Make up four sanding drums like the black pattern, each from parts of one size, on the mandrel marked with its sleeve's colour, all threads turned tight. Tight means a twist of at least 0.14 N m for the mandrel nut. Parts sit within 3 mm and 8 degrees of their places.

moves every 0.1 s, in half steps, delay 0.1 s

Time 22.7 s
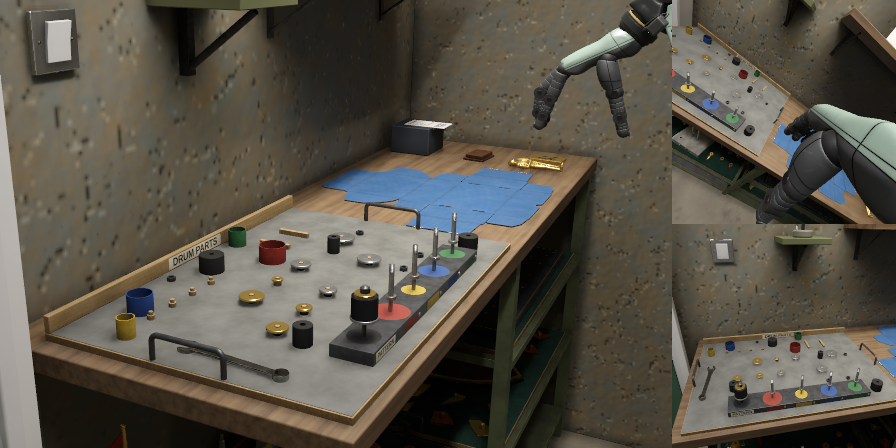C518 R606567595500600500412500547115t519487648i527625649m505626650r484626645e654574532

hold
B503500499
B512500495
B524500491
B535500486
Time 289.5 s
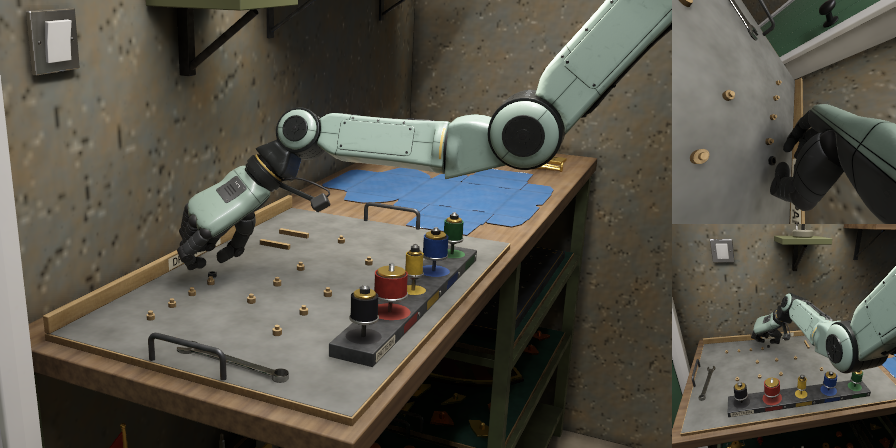C518 R452620563472589535421500438009t522536629i523577631m508552589r486548579e570558537

R498492501488528492500
R498494501488528492500
R498494501486526493500
R498496501485526494500
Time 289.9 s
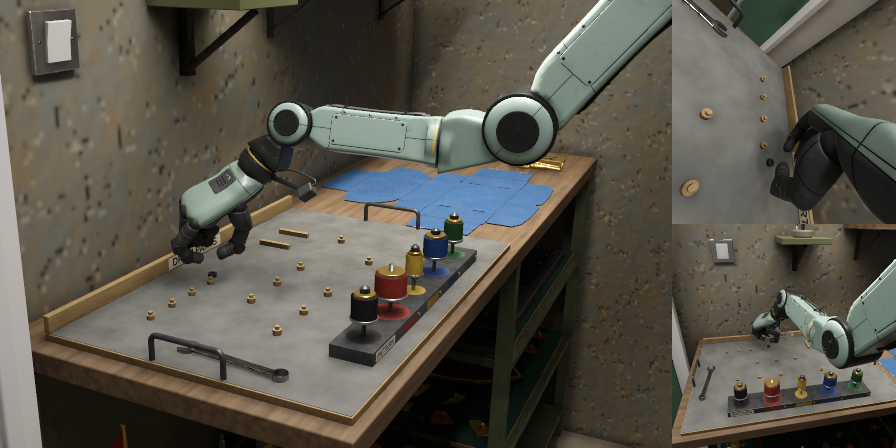C518 R452619563485594531410500456009t522536629i523577631m508552589r486548579e567557537

R498496504485526494500
R498496504488526495500
R500498503486526496500
R500498500485526497500
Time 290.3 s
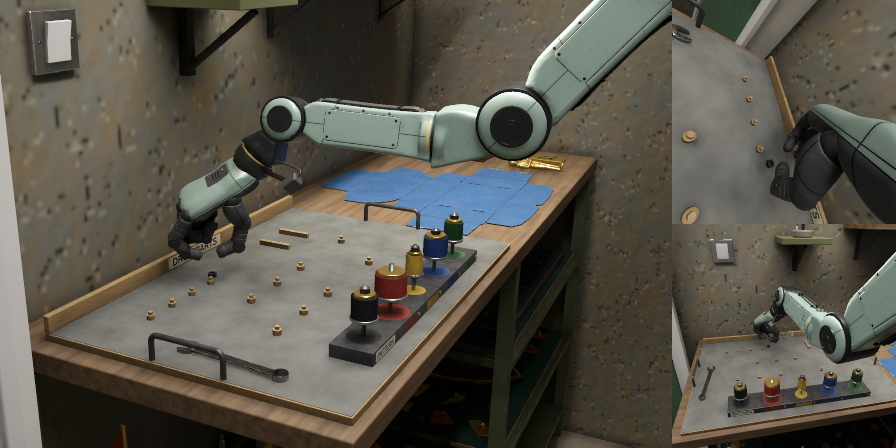C518 R452618563494597522403500475009t522536629i523577631m508552589r486548579e565555537

R500498503485528497500
R500498503483530499500
R501498504483530499500
R501498504484530500500
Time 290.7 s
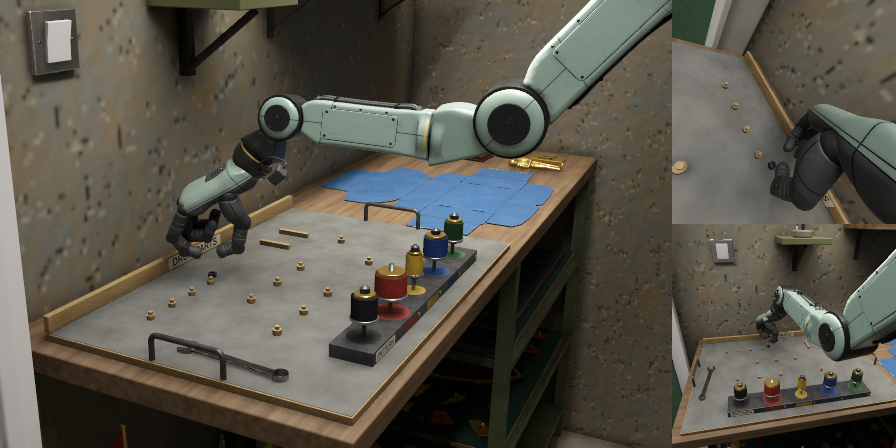C518 R452618563500600509400500498009t522536629i523577631m508552589r486548579e564554537

R500498503486526502500
R501500502490516501500
R501500502496508501500
hold
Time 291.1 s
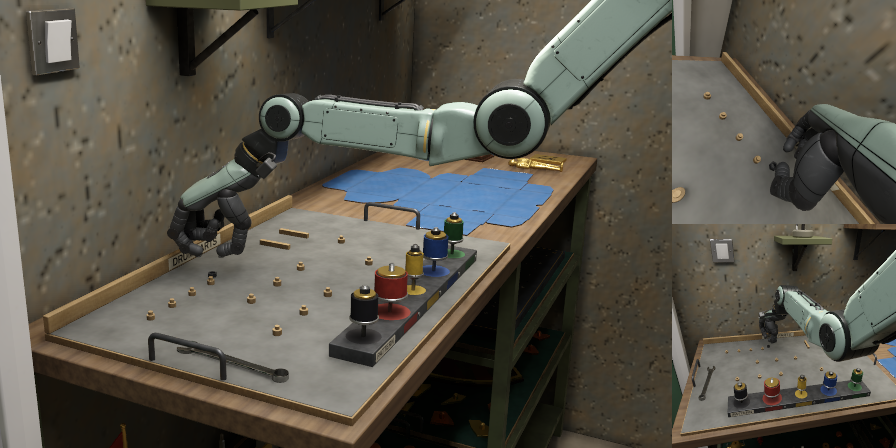C518 R452618563500600500401500514009t522536629i523577631m508552589r486548579e564555538

hold
hold
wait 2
R498520501500490500500
R500540503500480500500
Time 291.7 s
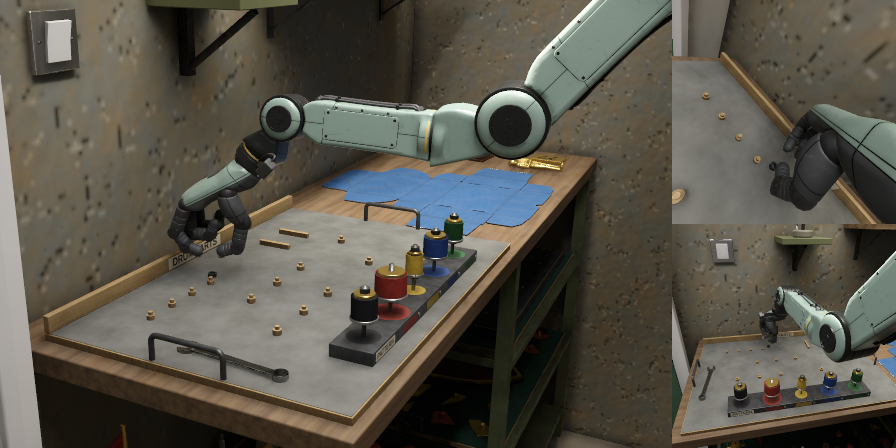C518 R452618563499600500401499514009t522536629i523577631m508552589r486548579e565555537

R501542502500484500500
R500530500500492500500
R502516499
hold
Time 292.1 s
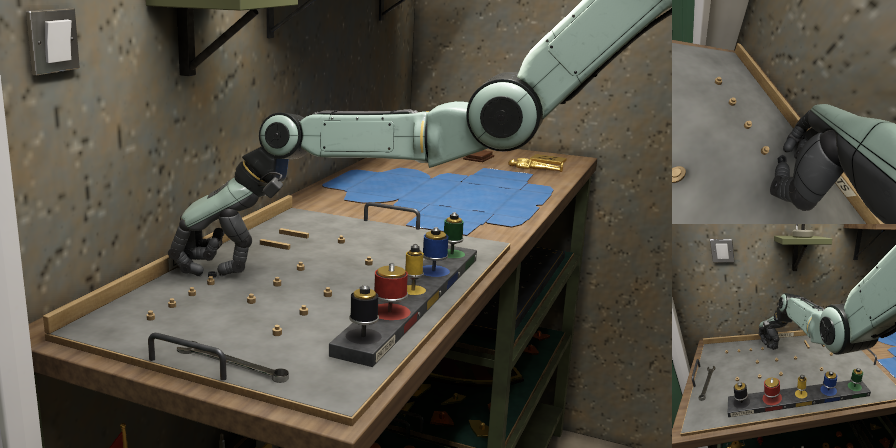C518 R452626564500600500400500504009t522536629i523577631m508552589r486548579e562552540

hold
Rt500502500i500498500
Rt500505500i500495500
hold
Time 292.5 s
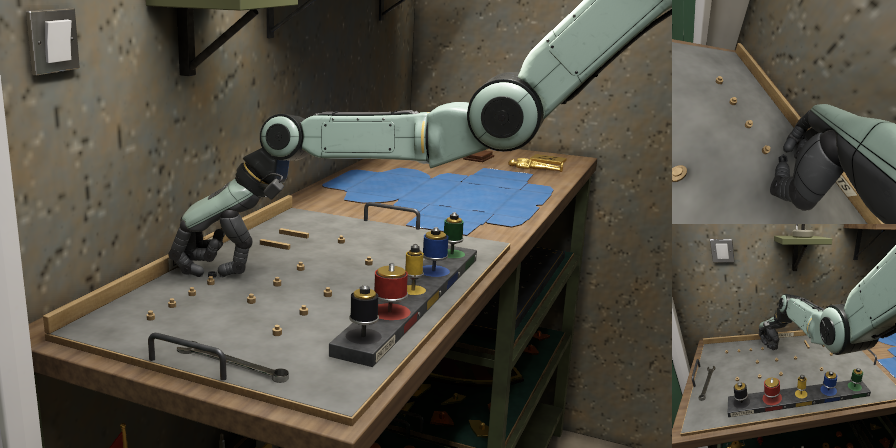C518 R452626564500600500400500504008t522537629i523576631m508552589r486548579e563553540

Ri501495500
Ri501495500
Ri501495500
Rt500503500i500495500
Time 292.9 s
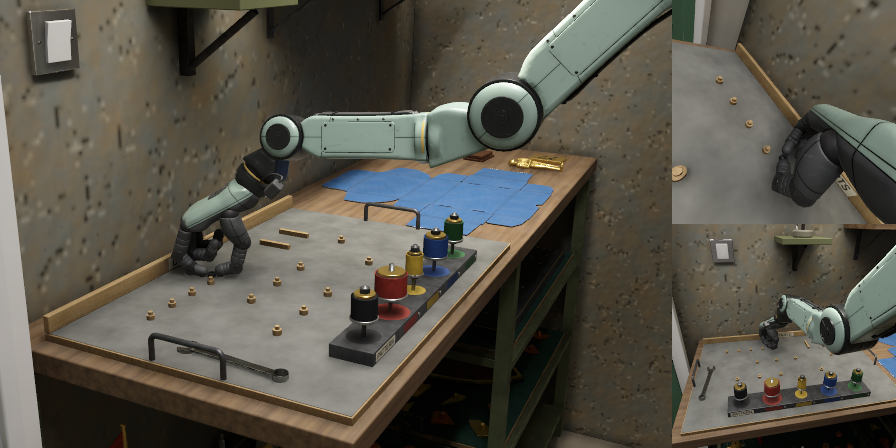C518 R452626564500600500400500504001t522541629i525570631m508552589r486548579e563553540

Rt501500499i500499499
Rt501503498i500498498m500500497r500500498
Rm500499496r500500496
Rt500504499i500496499
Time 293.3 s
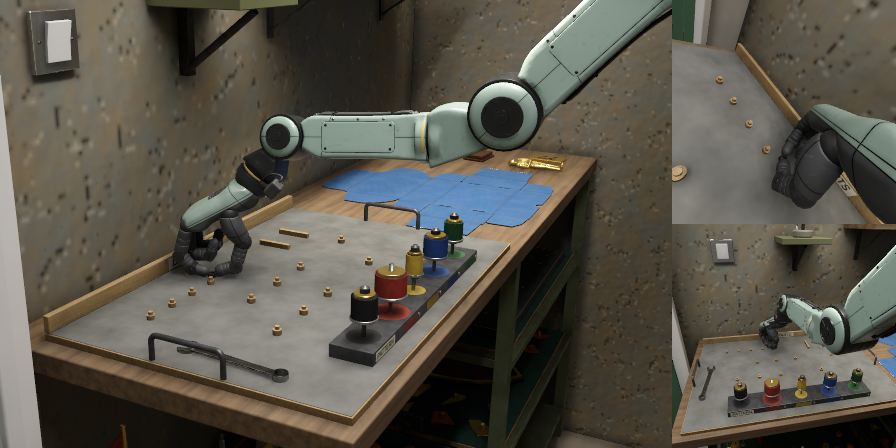C518 R452626564500600500400500504000t522541628i524568630m508552588r486549578e563553540

Ri501496499m500500496r500500497
Rm500500496r500500497
Rm500500496r500500497
Rm500500496r500501497
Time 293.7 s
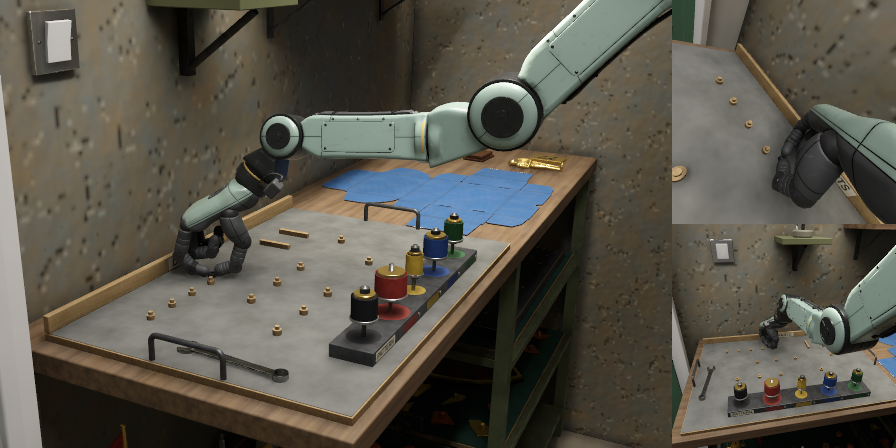C518 R452626564500600500400500504000t522541629i525568631m508552583r486549574e563553540

R500498500r500501497
R505486496500498500500
R514472491500494500500m500501498r500501498
R534464479500488500500
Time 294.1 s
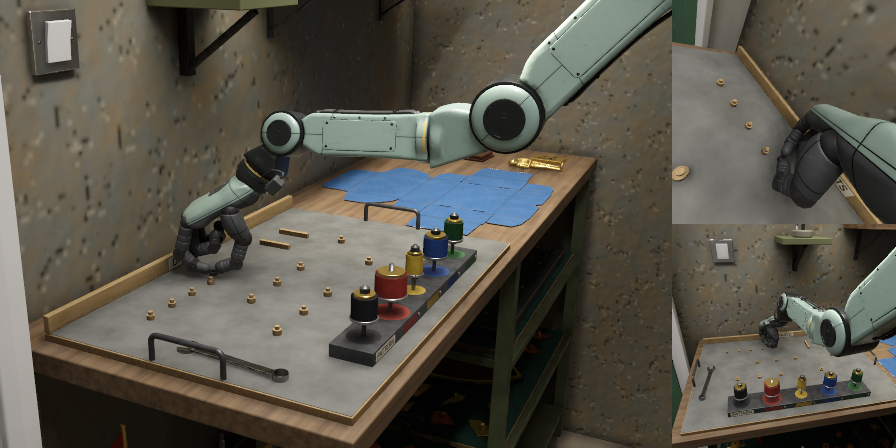C518 R453624563500600500400500502000t522541629i525568631m508552579r486550571e563553539

R554464468500482500500
R566468457499476498500
R578470450499470498500
R585472446499468498500
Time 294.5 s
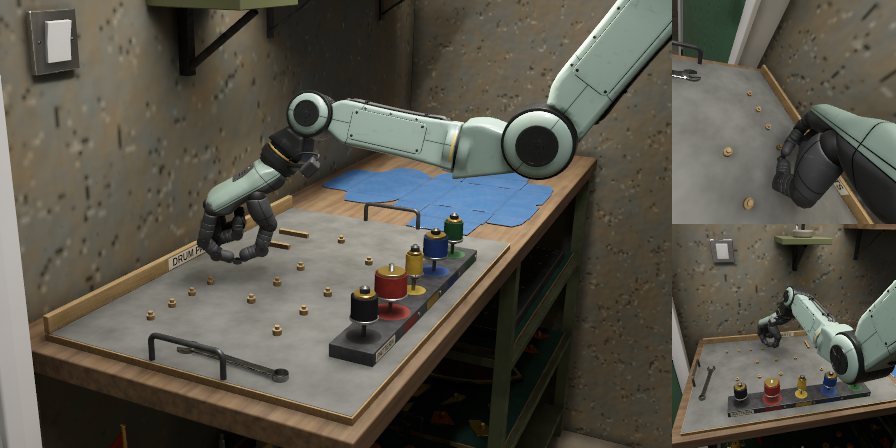C518 R465616555499600501401499487000t522541629i525568631m508553578r486550570e574562536

R588474444499468498500
R588474444499466498500
R588474444497466497500
R588474444497468497500
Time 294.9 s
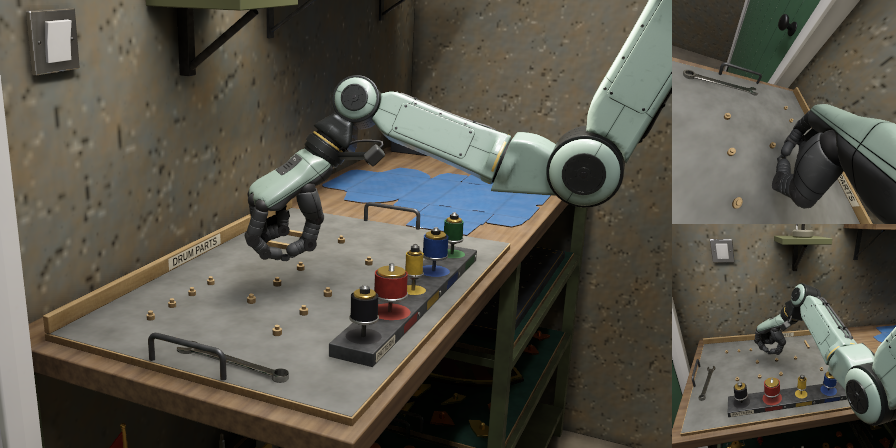C518 R485610543499600501407499463000t522541629i525568631m508553578r486550570e590570530

R588474444499466498500
R587474442499466498500
R587474442499468496500
R583478446499468496500
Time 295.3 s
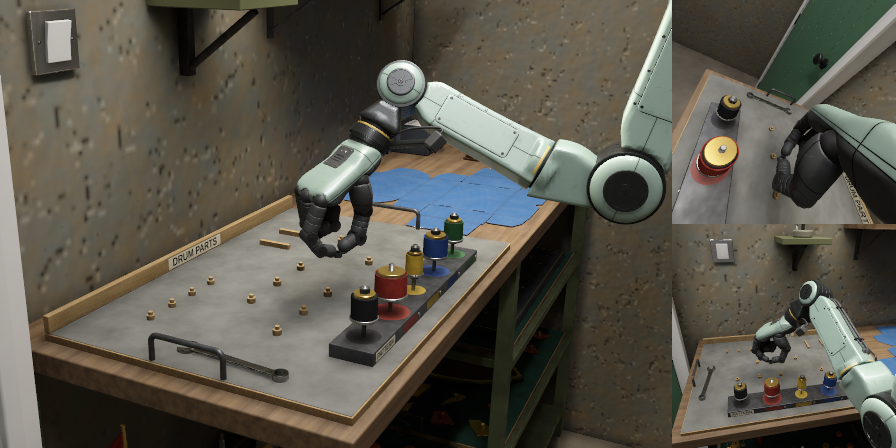C518 R505604530498600501419499441000t522541629i525568631m508553578r486550570e603574526

R576482451497470497500
R560490462497478497500
R537500476497486497500
R518504487499492498500
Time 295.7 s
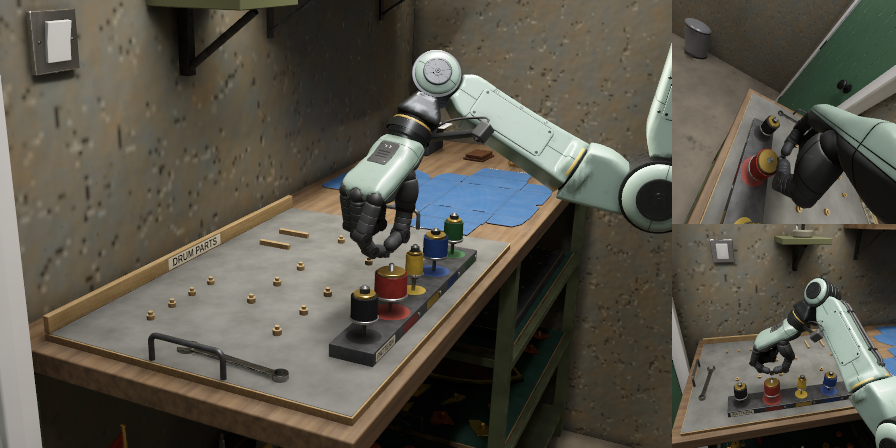C518 R520600520499600500432500427000t522541629i525568631m508553578r486550570e612576522

R506504495499496498500
hold
hold
R500500500
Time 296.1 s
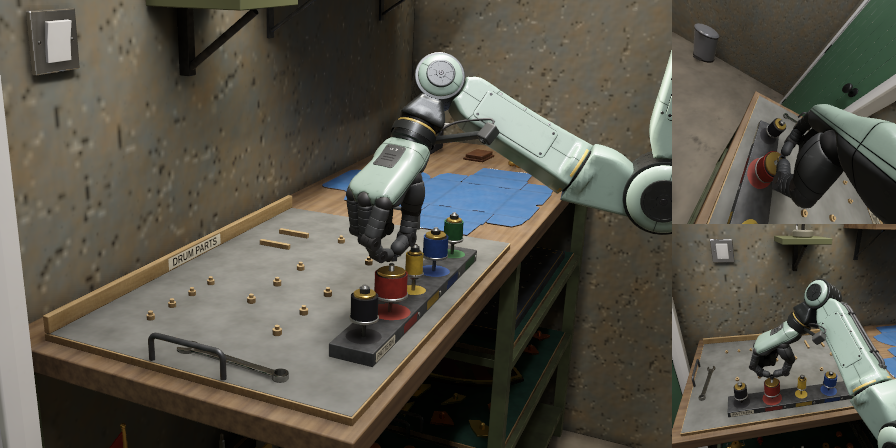C518 R521601519500600500434500425000t522541629i525568631m508553578r486550570e614576522

hold
hold
Rt501505498i500496498m500501500
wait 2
R500506500
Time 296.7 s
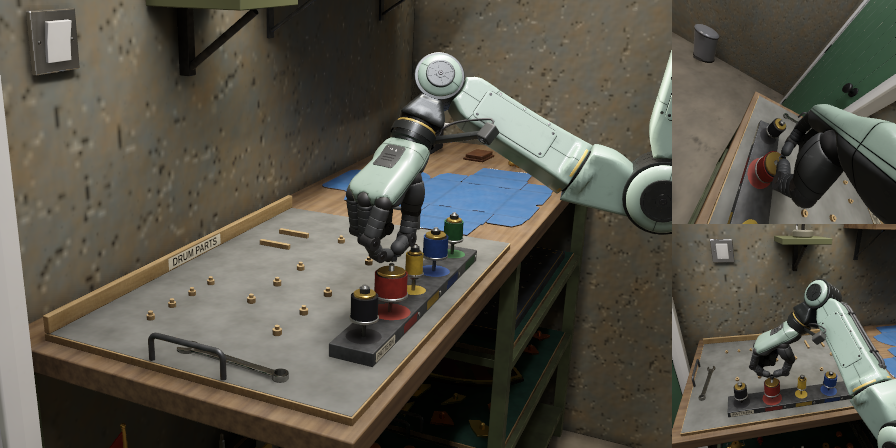C518 R521601519500600500434500425000t522541629i524568631m508553578r486550570e613576522

R500510500
R500512500
R500512500
R500508500
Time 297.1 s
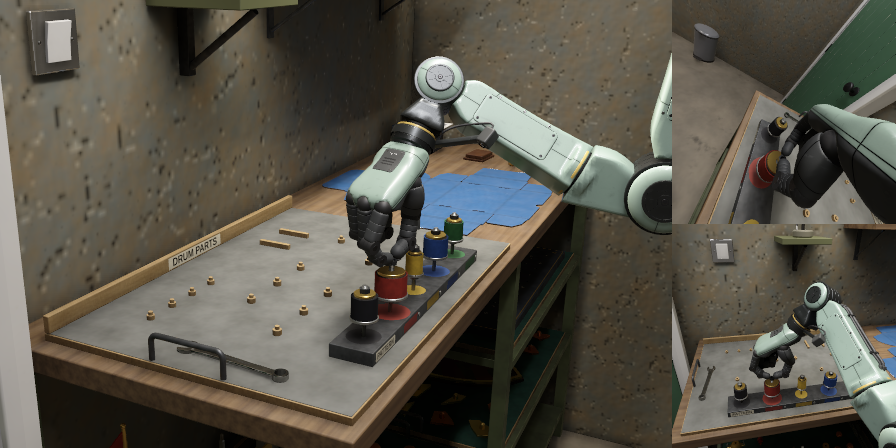C518 R521603519500600500434500425000t522541629i524568631m508553578r486550570e614576521

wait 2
Rt500502499i500498499
Rt500499500i500499500
Ri500501500
Rt500499500
Rt500498500i500502500
Rt500498500i499504500m500499503r500499503
Rt500499500m500499507r500499506
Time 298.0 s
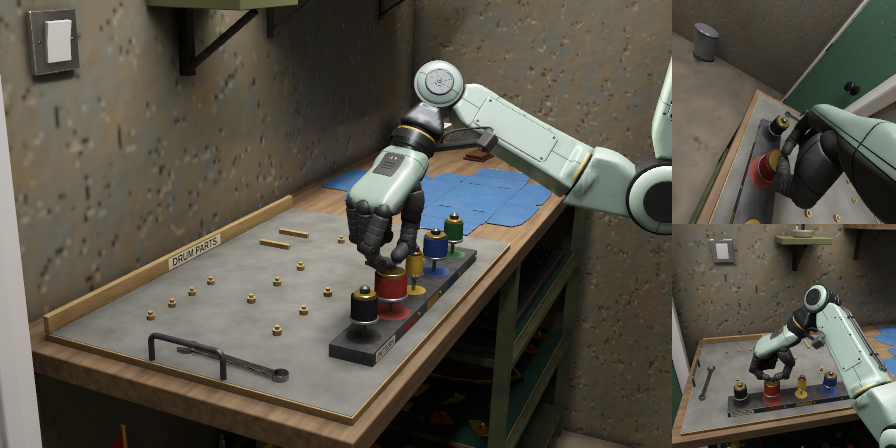C518 R521604519500600500434500425002t522540629i524569631m508553578r486550570e614576521

Rt500501500m500499508r500499507
Rm499500507r500499506
Ri500500499m500499504r500499504
R507502496m500500503
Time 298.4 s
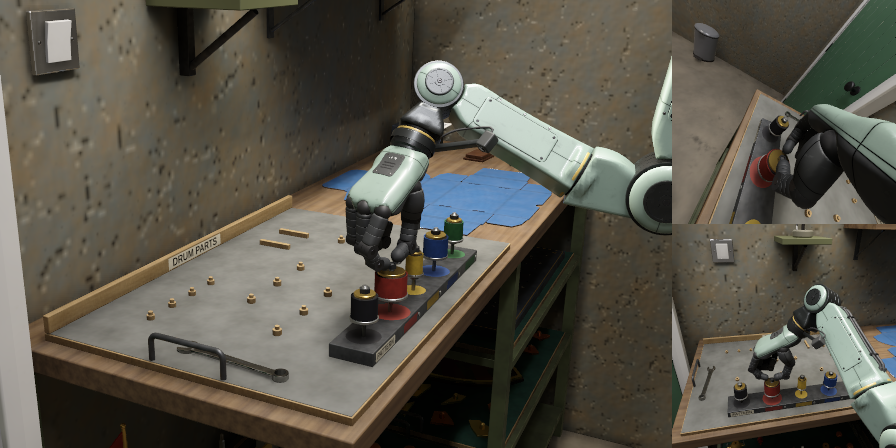C518 R521604519500600500434500425003t522540629i524573631m508552587r486549578e614576521

R515506490
R518508490r500500501
R514504498
R499500514
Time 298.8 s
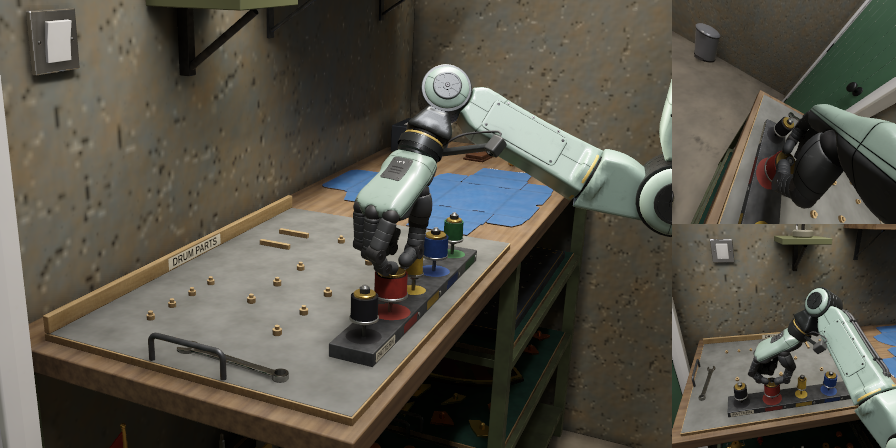C518 R524605518500600500434500425002t522540629i524572630m508552589r486548579e617577520

R476500528
R467500523
R470502505
R493500482i500498500
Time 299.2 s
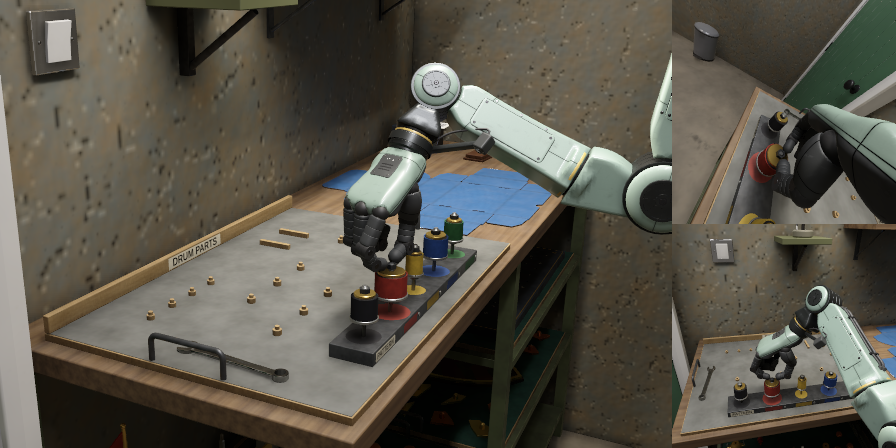C518 R520605522500600500434500425003t522540629i524573631m508552589r486548580e614576522

R521498469i500499500
R535498476
R530500495t503503499
R506502516
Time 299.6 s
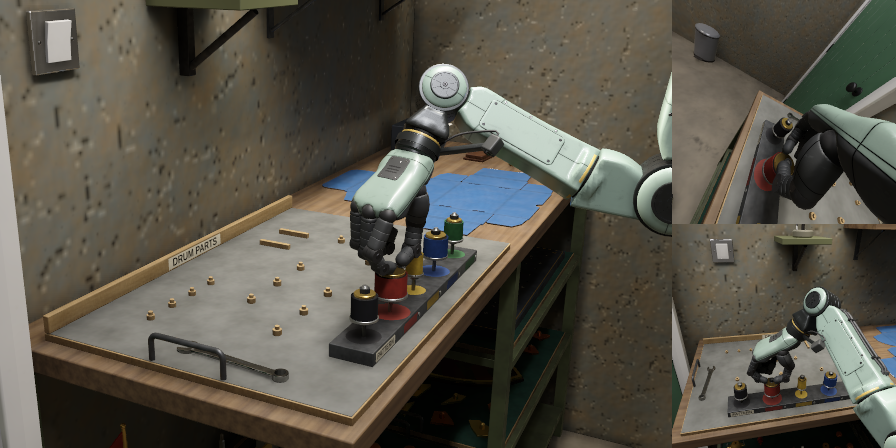C518 R524605517500600500434500425003t521540629i524572631m508552589r486548580e616576520

R477502532
R468500524
R473500505
R493500482
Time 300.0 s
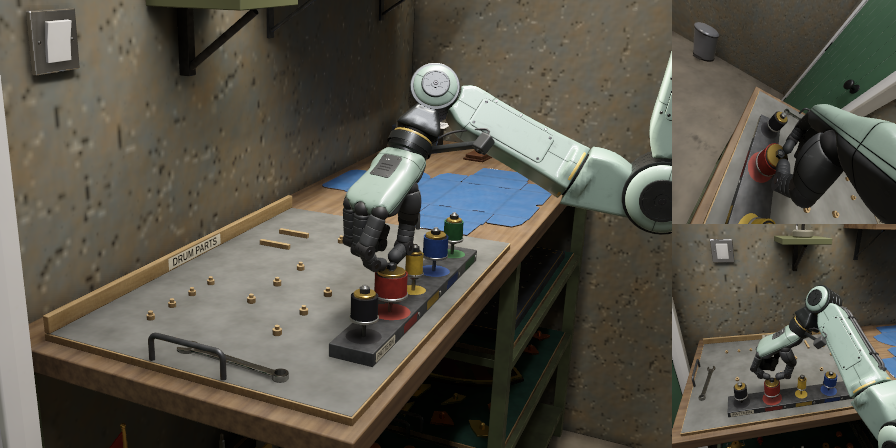C518 R520605522500600499434500425002t522541629i524572631m508552589r486548580e614576522

R521500469
R533500474
R529500494
R507500518
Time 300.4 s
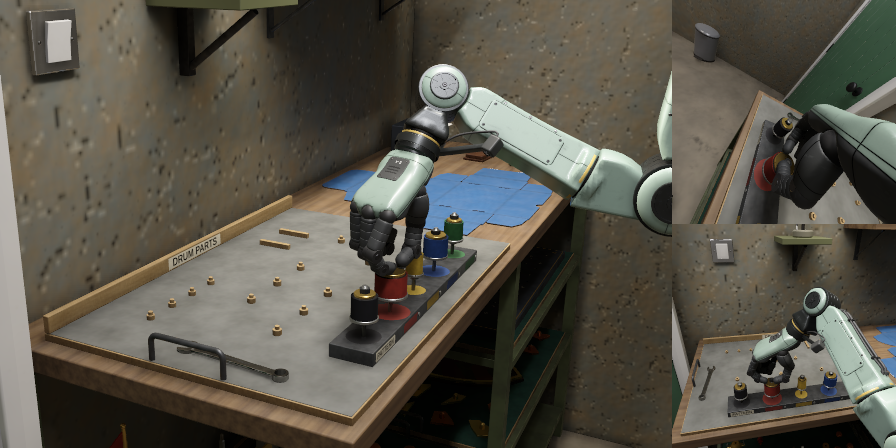C518 R523605517500600500434500425003t522540629i524572631m508552589r486548580e616576520

R479500531
R467500523
R473502505
R494500484
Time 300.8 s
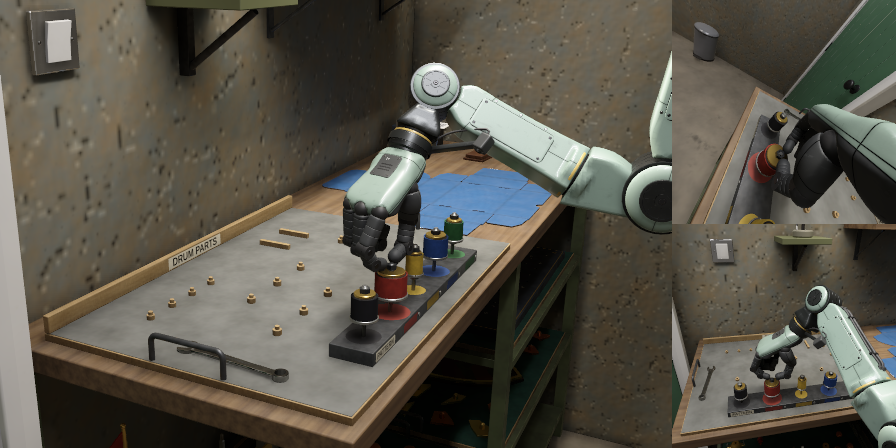C518 R519605522500600500434500425002t522541629i524572631m508552589r486548580e613576522

R521498469
R533500474
R529500494
R507502518
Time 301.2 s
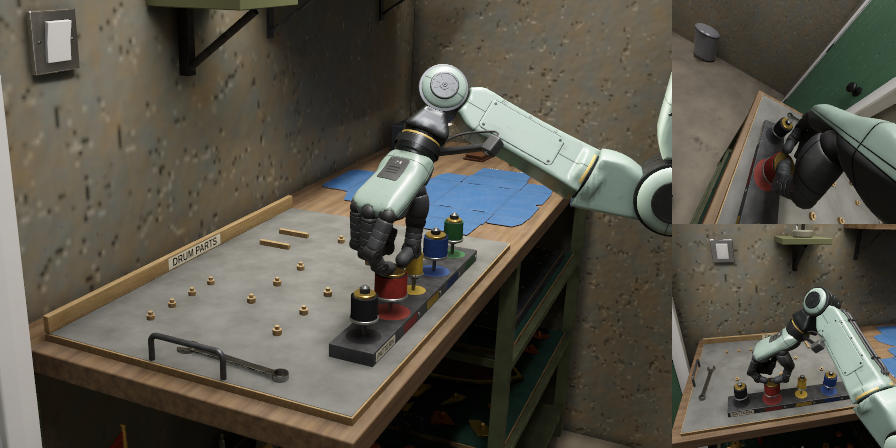C518 R524605517500600500434500425003t522540629i524572631m508552589r486548580e616576520

R477500532
R467500523
R473502505
R494500481
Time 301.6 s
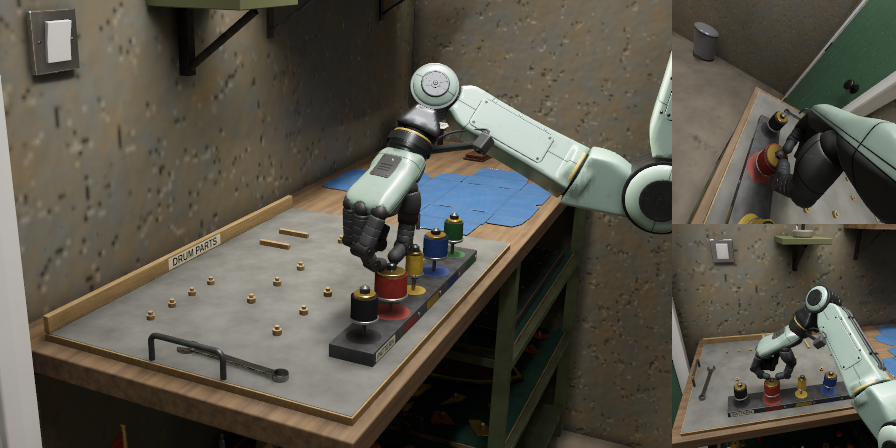C518 R519605522500600499434500425002t522541629i524572631m508552589r486548580e613576522

R523498468
R535498476t501501500
R527500495t503503499
R506502516
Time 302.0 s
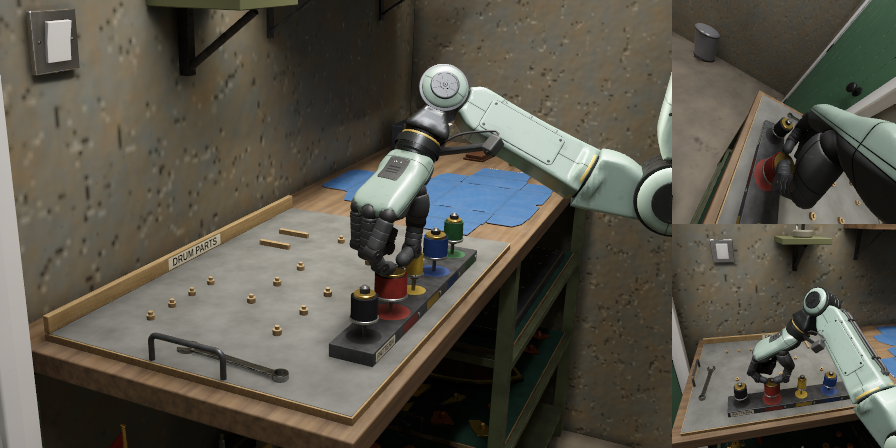C518 R524605517500600500434500425003t522540629i524572631m508552589r486548580e617576520

R479502531
R468500524
R473500505t499500500
R493500482
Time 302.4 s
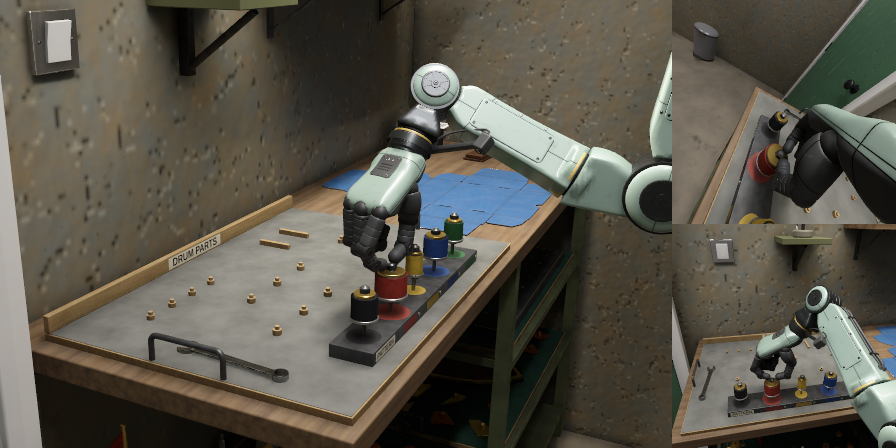C518 R519605522500600499434500425002t523541629i524572631m508552589r486548580e614576522

R521498469
R535498476t501501500
R530500495t504503499
R515502508
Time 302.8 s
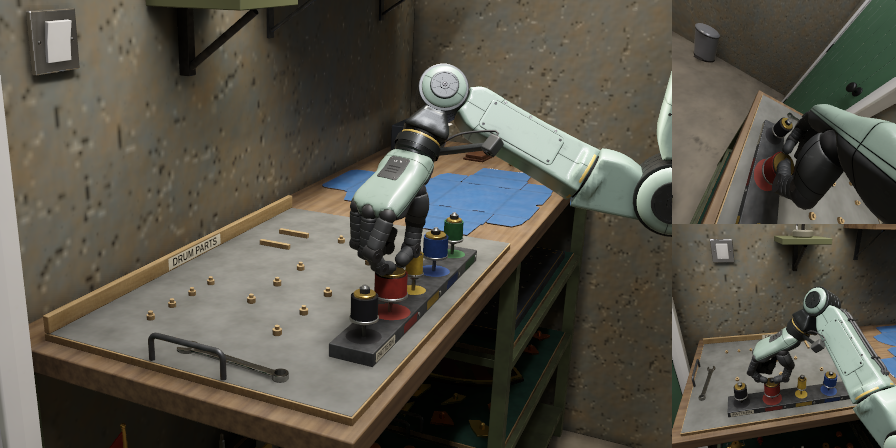C518 R524605517500600500434500425003t521540629i524572631m508552589r486548580e616576520

R504502507t501500500
hold
Rt499500500
hold
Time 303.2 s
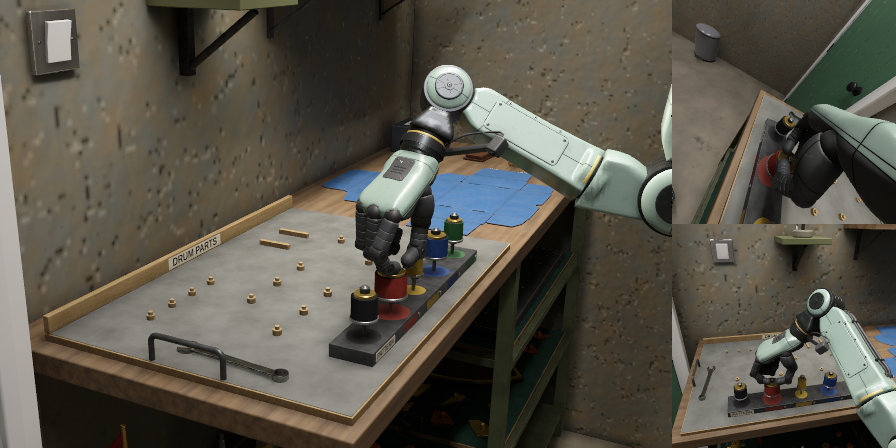C518 R525605519500600500434500425002t523541629i524572631m508552589r486548580e618577520

R491498508
R474500525
R467500523
R473500505
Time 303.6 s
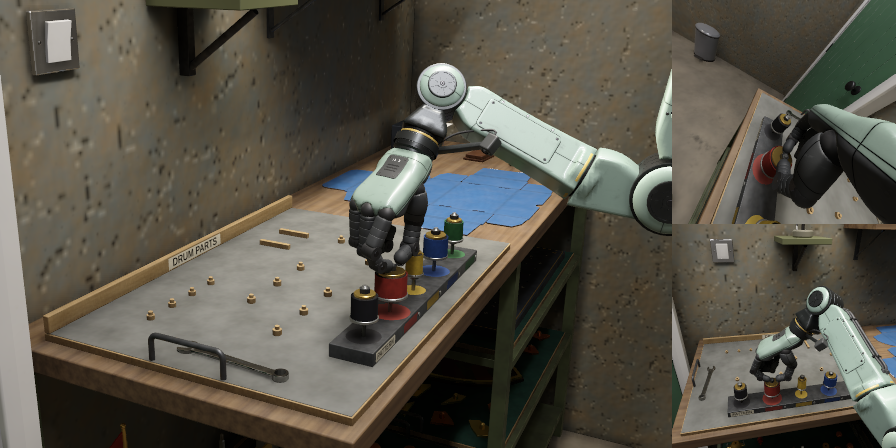C518 R521605521500600500434500425003t522541629i524573631m508552589r486548580e615576521

R493500482
R521500469
R533500474
R529500494t504503499
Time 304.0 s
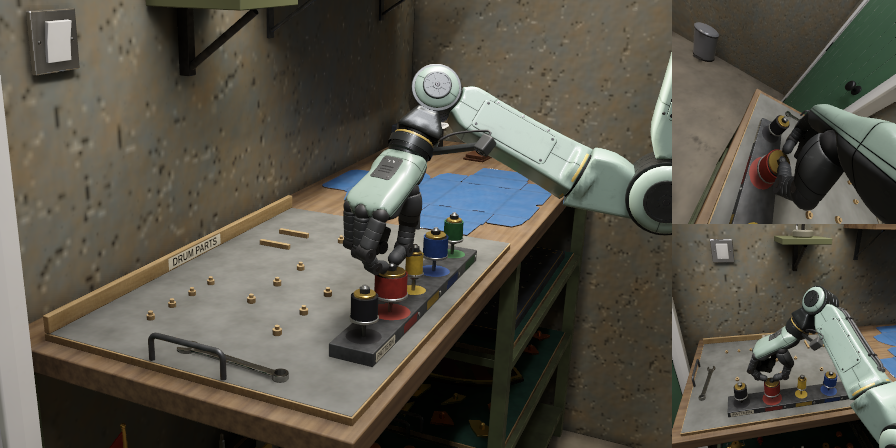C518 R522605518500600500434500425005t520538629i524572631m508552589r486548580e614576521

R507502518
R477500532t501501500
R468500524
R473502505t499500500
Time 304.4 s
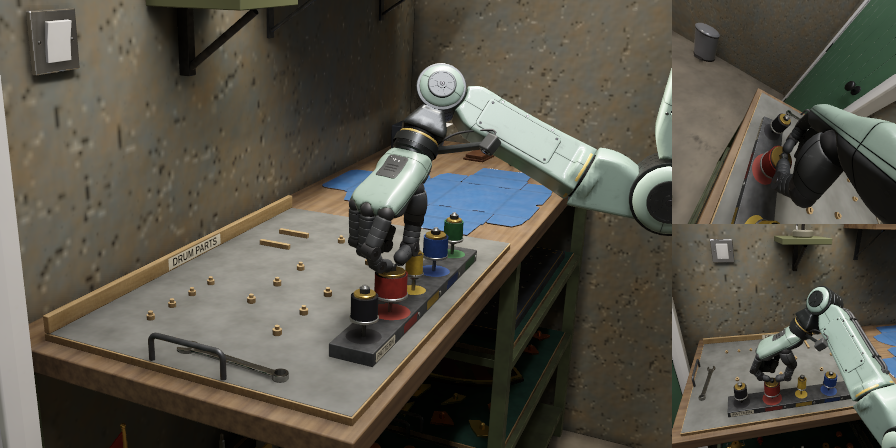C518 R521605521500600500434499425002t523541629i524573631m508552589r486548580e615576521

R494500481
R523498468
R533498474
R527500495t504503499
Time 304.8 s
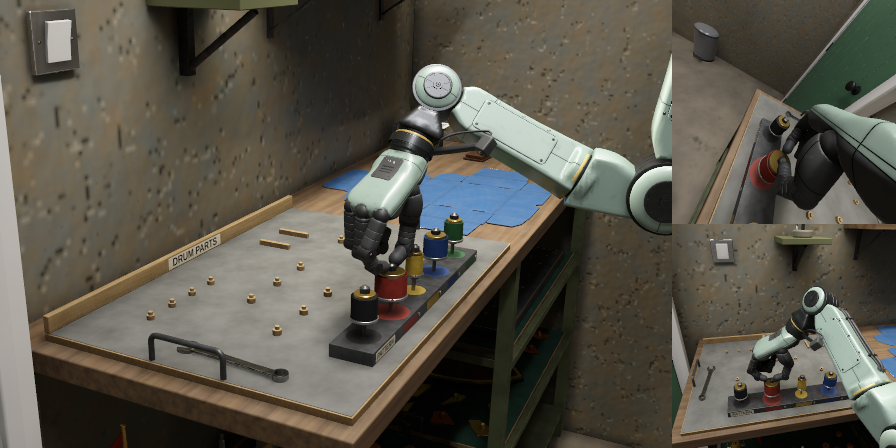C518 R522605518500600500434500425004t520538629i524572631m508552589r486548580e615576521

R507502518
R477500532t501500500
R465500524
R473502505t499500500
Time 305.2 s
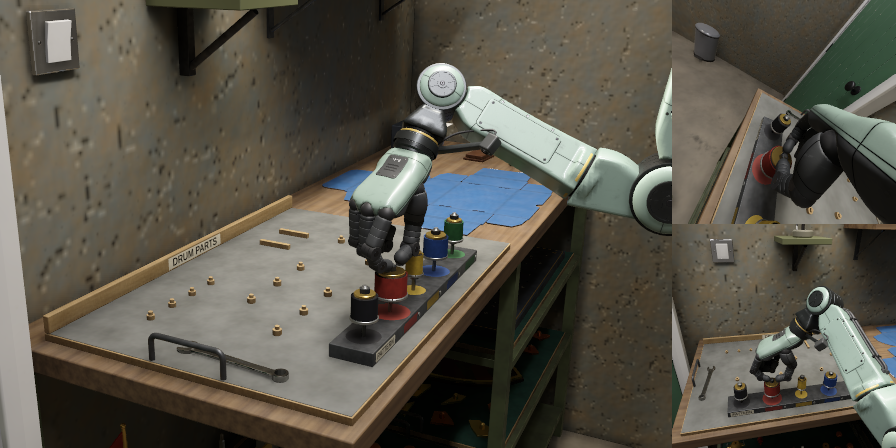C518 R521605521500600500434499425002t523541629i524573631m508552589r486548580e615576521

R494500481
R523498468
R535498476
R529500497t503503499
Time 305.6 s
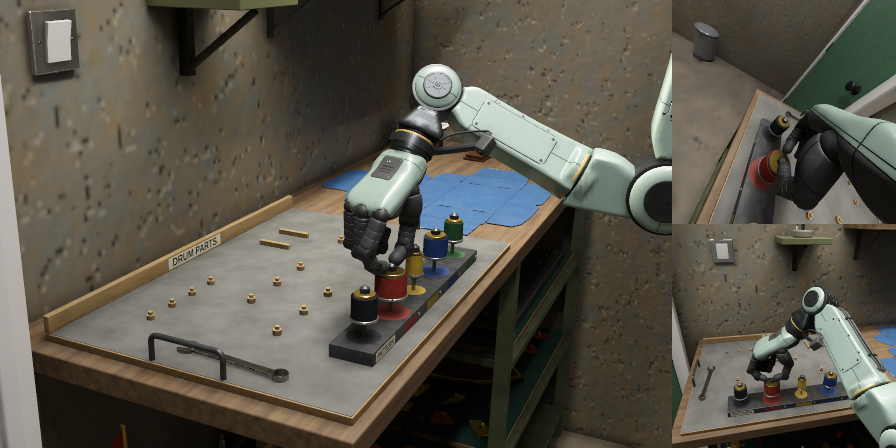C518 R522605518500600500434500425004t520538629i524572631m508552589r486548580e615576521

R507502518
R479502531
R467500523
R471500506
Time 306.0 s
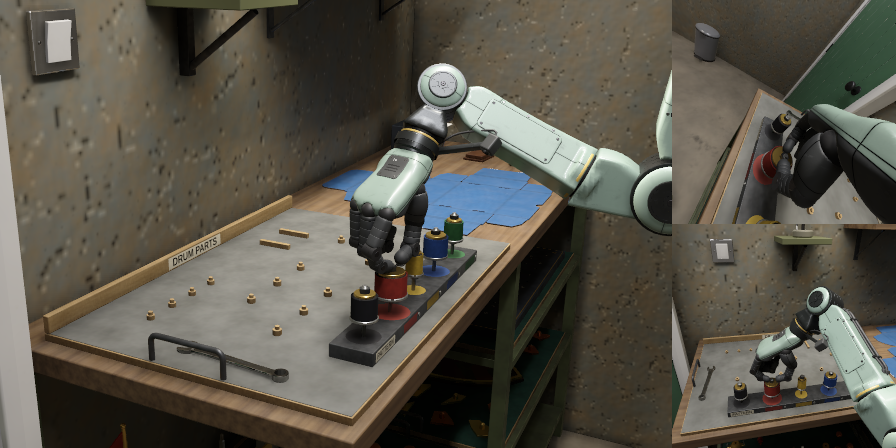C518 R521605521500600500434499425003t522541628i524573631m508552589r486548580e616576521

R493500482
R521500469
R533498474
R529500494
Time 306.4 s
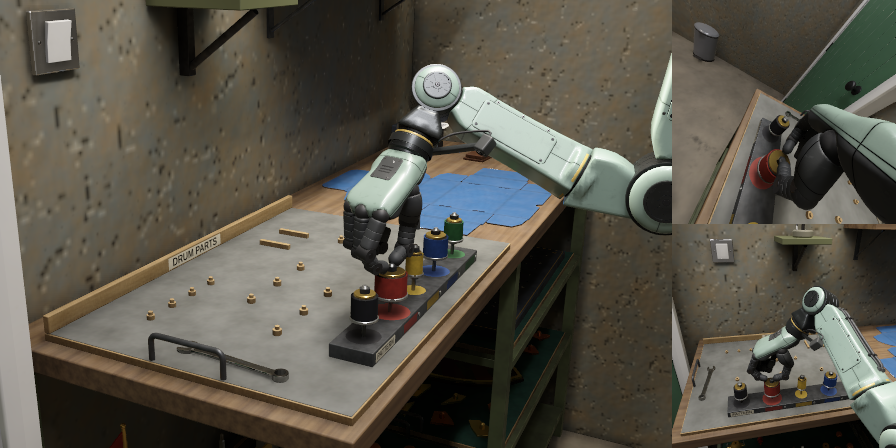C518 R522605518500600500434500425004t520538629i524572631m508552589r486548580e614576521

R507502518
R477500532
R468500524
R470502507
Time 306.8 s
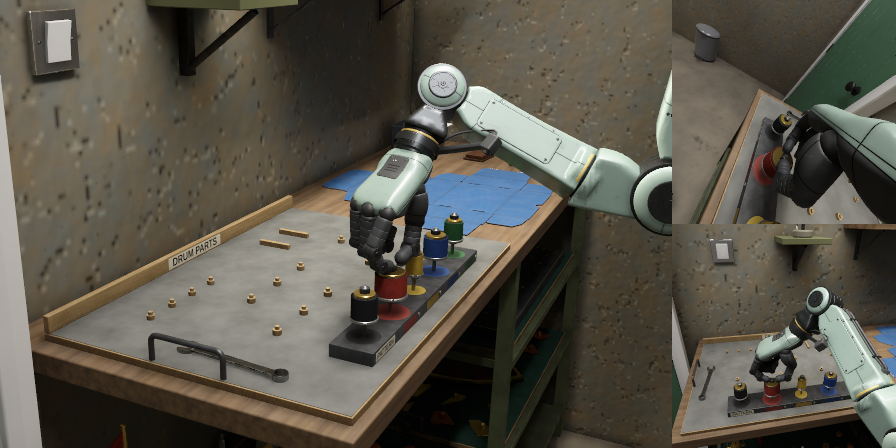C518 R521605521499600500434499425003t522541629i524573631m508552589r486548580e616576521

R493500482
R521498469
R529498475
R518500493
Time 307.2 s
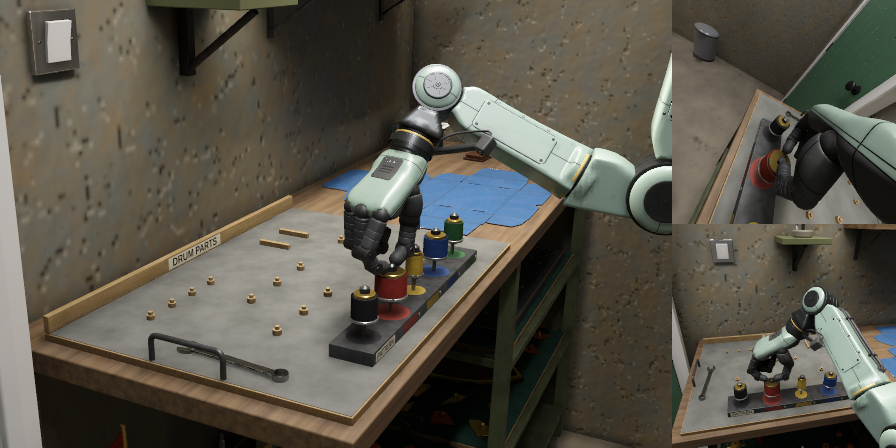C518 R522605518500600500434500425005t521538629i524572631m508552589r486548580e615576521

R502502509
R492502512
R492500509
R497500505
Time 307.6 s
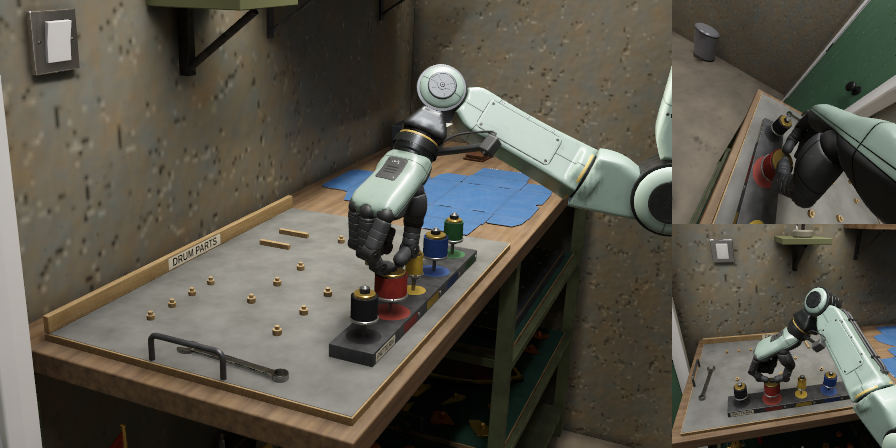C518 R522605519500600500434500425002t522541629i524572631m508552589r486548580e616576521

R498500501
hold
hold
hold
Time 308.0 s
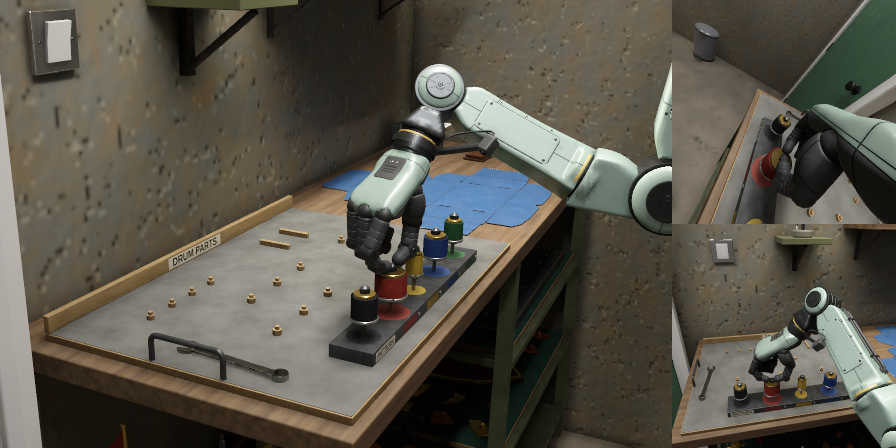C518 R522605519500600500434500425002t522541629i524572631m508552589r486548580e615576521

hold
R500498500
hold
hold
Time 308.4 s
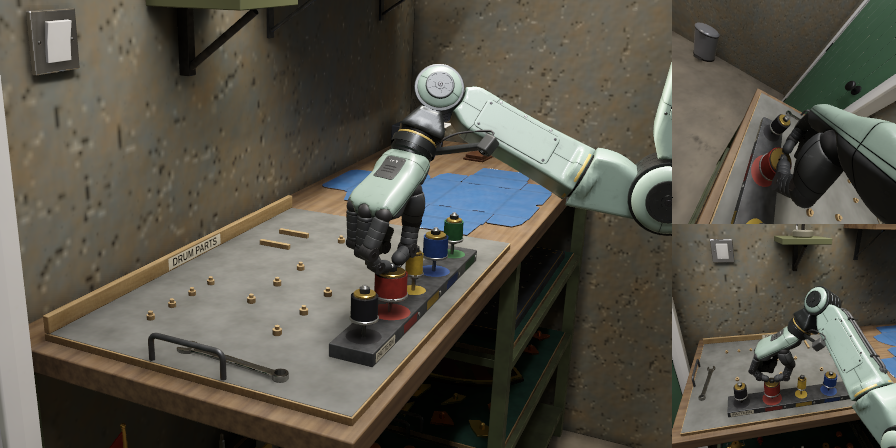C518 R521605519500600500434500425002t522541629i524572631m508552589r486548580e615576521

hold
R498500501500514500500
R498498501500530500500
R501500502500536500500
R503500500501536502500
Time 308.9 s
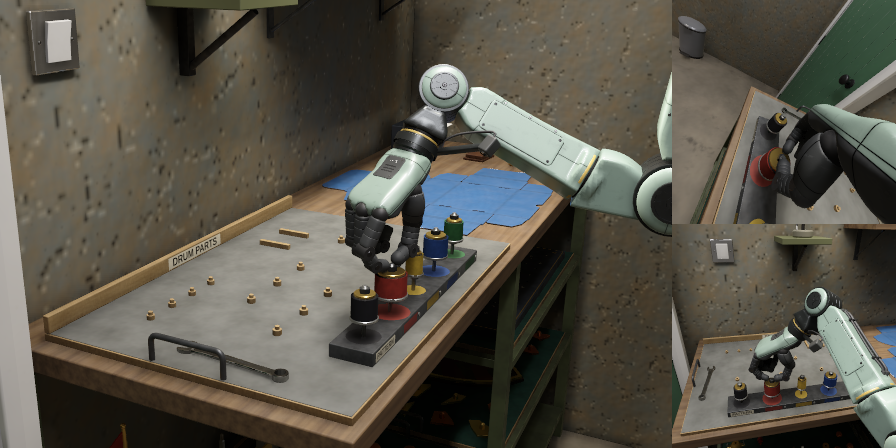C518 R521605520500600499426500433002t522541629i524572631m508552589r486548580e618577520

R503500500500536500500
R501500502500536500500i500498500
R500500500501534502500t500504500i501495500
R500500500501532502500
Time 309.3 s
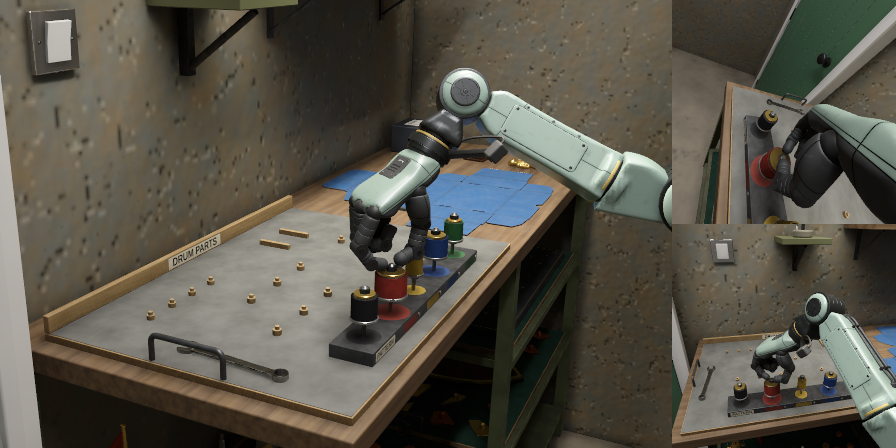C518 R521605520500600499410500457002t522541629i524572631m508552589r486548580e625577518

R501500502500520500500t500499500i501495500
Rt500500499i500499499
Rt501504498i501495497m500500499r500500499
Rt501509496i501492495m500500496r500500496
